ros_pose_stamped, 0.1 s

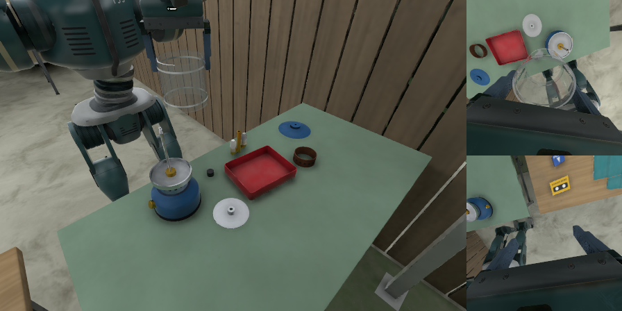R 323 -446 453, 0 0 -100, 0 -100 0, 110. L 398 69 400, -1 0 -100, -56 -83 0, 104. Base. Camera 857 -179 570, -58 50 -65, 65 76 0
right_pose: {position: {x: 0.3225, y: -0.4460, z: 0.4532}, orientation: {x: 1.000, y: 0.000, z: 0.000, w: 0.001}}
right_gripper: {position: 0.1100}
left_pose: {position: {x: 0.3975, y: 0.0685, z: 0.4002}, orientation: {x: -0.955, y: 0.296, z: 0.004, w: 0.000}}
left_gripper: {position: 0.1037}
base: {forward: 0.0000, left: 0.0000, turn_left: 0.000}

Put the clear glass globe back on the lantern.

right_pose: {position: {x: 0.3225, y: -0.4462, z: 0.4534}, orientation: {x: 1.000, y: 0.000, z: 0.000, w: 0.000}}
left_pose: {position: {x: 0.4049, y: 0.0081, z: 0.3986}, orientation: {x: -0.955, y: 0.296, z: 0.001, w: -0.001}}
left_gripper: {position: 0.0978}
